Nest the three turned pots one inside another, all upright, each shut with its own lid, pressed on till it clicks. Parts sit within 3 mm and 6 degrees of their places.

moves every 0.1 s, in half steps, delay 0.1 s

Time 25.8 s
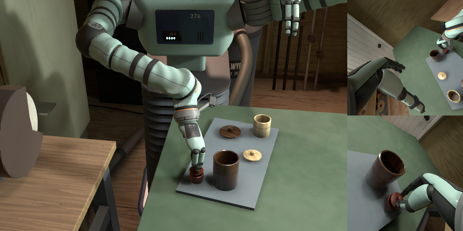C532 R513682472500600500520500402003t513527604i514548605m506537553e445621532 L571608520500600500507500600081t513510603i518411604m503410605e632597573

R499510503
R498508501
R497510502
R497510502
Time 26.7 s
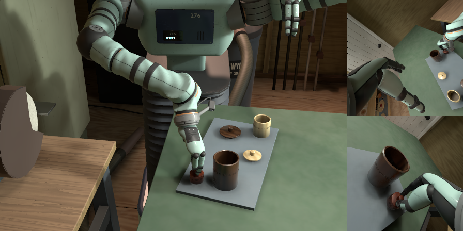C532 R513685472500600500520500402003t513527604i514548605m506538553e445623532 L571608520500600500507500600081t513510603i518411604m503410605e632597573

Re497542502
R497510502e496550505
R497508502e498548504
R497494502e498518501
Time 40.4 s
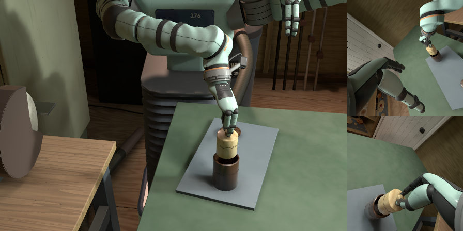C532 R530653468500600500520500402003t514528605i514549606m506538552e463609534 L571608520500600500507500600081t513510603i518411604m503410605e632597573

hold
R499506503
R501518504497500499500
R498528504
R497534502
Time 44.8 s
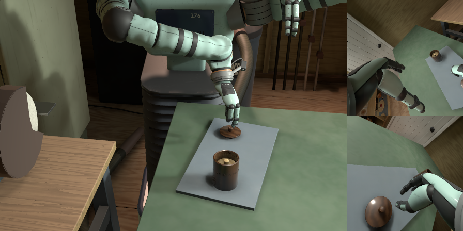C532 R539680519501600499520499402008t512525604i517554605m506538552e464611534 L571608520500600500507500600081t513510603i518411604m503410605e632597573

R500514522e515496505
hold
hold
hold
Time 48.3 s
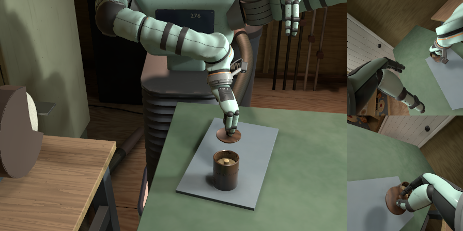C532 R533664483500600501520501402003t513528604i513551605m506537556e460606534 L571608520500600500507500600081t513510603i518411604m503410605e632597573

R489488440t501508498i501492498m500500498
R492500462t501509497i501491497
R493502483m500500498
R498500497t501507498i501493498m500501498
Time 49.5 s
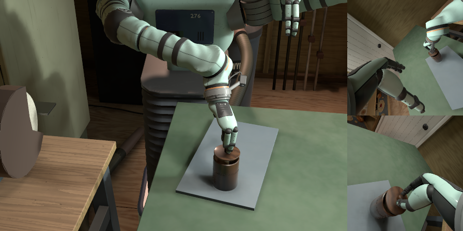C532 R531666469500600500519500402003t513529604i513551605m506537556e464612534 L571608520500600500507500600081t513510603i518411604m503410605e632597573

R498514504
R498510504
R498508504
R499510503t501505499i501495499
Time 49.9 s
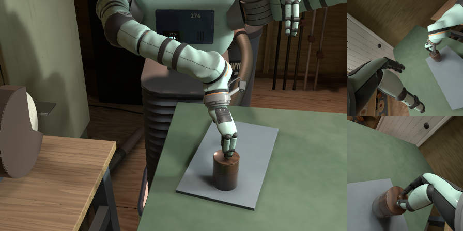C532 R531669469500600500520500402003t512529604i513551605m506537556e464614534 L571608520500600500507500600081t513510603i518411604m503410605e632597573

R498512501t501506499i501494499
Rt501506498i501493498m500500499
Rt501508498i501493498
Ri501492497m500500498
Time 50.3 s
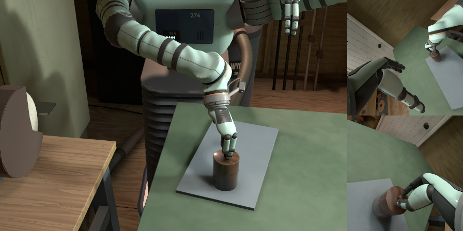C532 R531670469500600499520499402003t512528604i513551605m506537556e464615534 L571608520500600500507500600081t513510603i518411604m503410605e632597573

Rt501509497m500500498
Rt501507498i501494498
R499504503t500502500i500498500m500500501
R499498503t500499500i500501500
R498496501t500498500i500502500
Rt500497500i500502500
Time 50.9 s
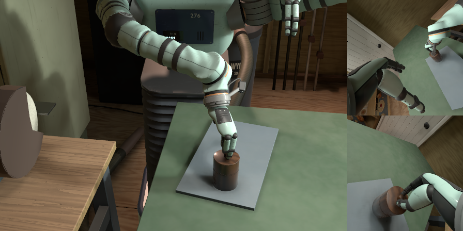C532 R531670469500600500520500402003t512528604i513551605m506537555e464614534 L571608520500600500507500600081t513510603i518411604m503410605e632597573

R498494504i500503500
R498488504t501494500i500506500m500500501
R498472504t501489500i500511500m500500502
R499454506t501484500i500515500
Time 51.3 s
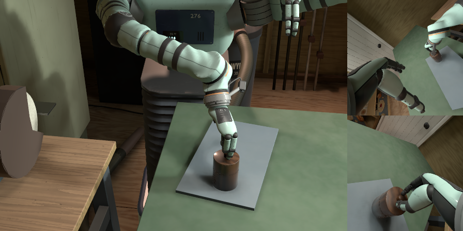C532 R531669469500600500520500402008t512525604i513554605m506537556e464614534 L571608520500600500507500600081t513510603i518411604m503410605e632597573

R499444513t500485500i500514500m500500505
R498442523
R499438534m499500504
R500438543
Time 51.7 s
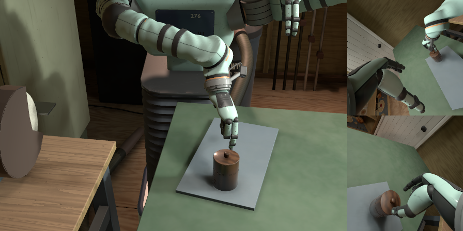C532 R531658471500600500520500402032t513509605i513570605m506537560e463607535 L571608520500600500507500600081t513510603i518411604m503410605e632597573

R500446548
R499458546m500500501e486478504
R499478539e488488503
R499496527
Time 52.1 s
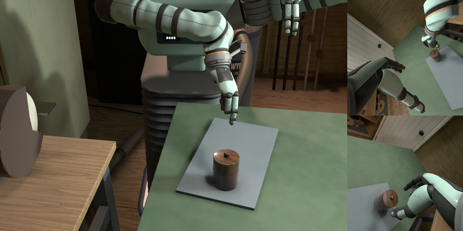C532 R531647480500600499520499402035t512507605i513571605m505537562e459598536 L571608520500600500507500600081t513510603i518411604m503410605e632597573

R497502514
R499500506
hold
hold
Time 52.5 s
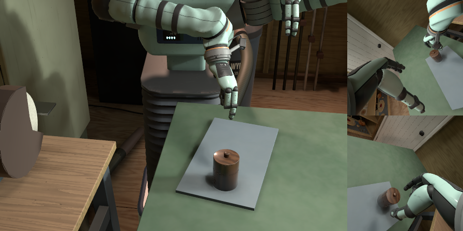C532 R532647484500600500519500402035t512506604i513571605m505537562e458597537 L571608520500600500507500600081t513510603i518411604m503410605e632597573

hold
hold
hold
hold
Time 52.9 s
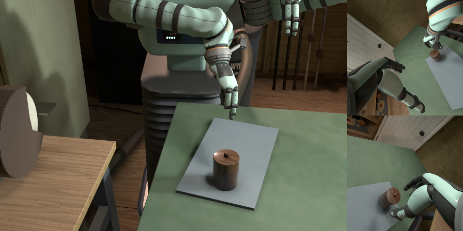C532 R532647484500600500520500402035t512506604i513571605m505537562e458597537 L571608520500600500507500600081t513510603i518411604m503410605e632597573

hold
hold
hold
hold
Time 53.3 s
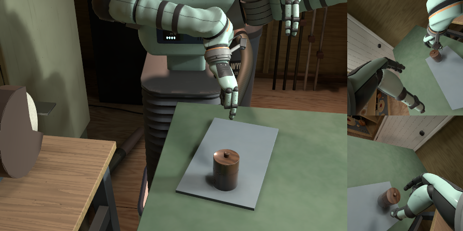C532 R532647484500600500520500402035t512506604i513571605m505537562e458597537 L571608520500600500507500600081t513510603i518411604m503410605e632597573

done
